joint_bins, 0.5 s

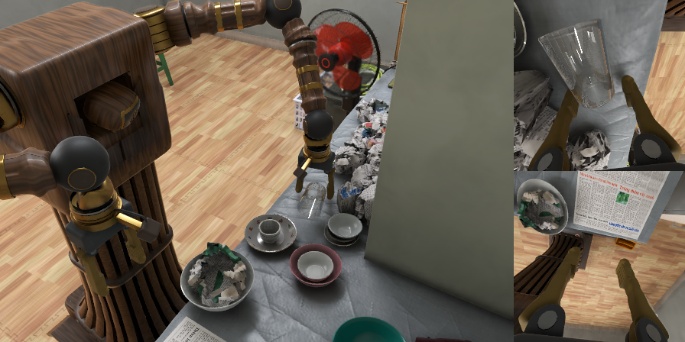R joints 117 53 70 112 104 85 -124, 428 -250 275, 0 0 -100, 0 -100 0, 60. L joints 104 43 35 93 -81 -45 -33, 460 335 28, -1 2 -100, -97 -26 0, 70. Torso joints 330. Camera 886 -481 829, -47 62 -63, 81 58 -4

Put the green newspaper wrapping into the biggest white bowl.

128 128 128 128 128 128 128 153 120 69 118 107 125 81 170 179 127
